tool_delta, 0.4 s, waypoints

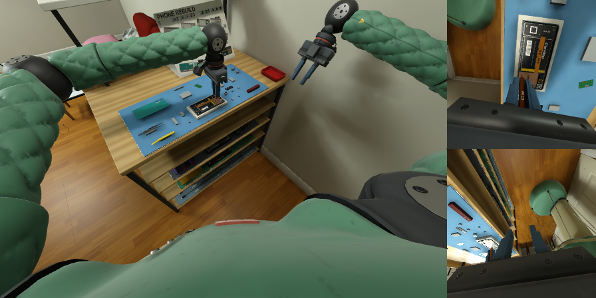R 305 351 573, -40 86 -31, 62 0 -79, 34. L -33 422 581, 0 100 0, -52 0 85, 12. Base. Camera 508, 0 83 55, 100 0 0

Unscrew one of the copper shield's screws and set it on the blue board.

R500500500 L500500503500500475488 B500500500
